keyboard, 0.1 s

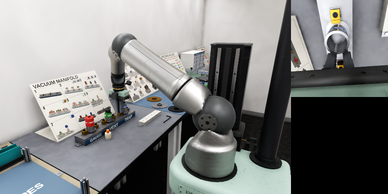R -152 424 1048, 0 100 0, 85 0 -53, 13. Base. Camera 494, 0 31 95, 100 1 0

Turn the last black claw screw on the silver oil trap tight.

> a5 s3 x1
